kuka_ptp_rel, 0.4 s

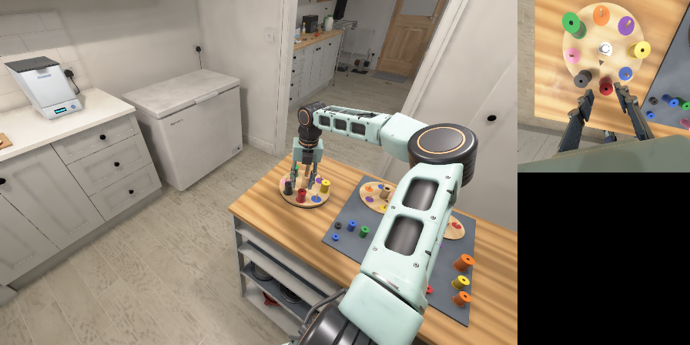R joints -121 -67 -108 84 -65 76 40, 569 -196 991, 0 -2 -100, -38 -93 1, 48. Torso joints 436. Base. Camera 2 114 1581, 73 -18 -65, -24 -97 0

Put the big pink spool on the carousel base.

PTP_REL {A1 14.54, A2 3.00, A3 1.27, A4 11.84, A5 -0.14, A6 -3.63, A7 -3.67}
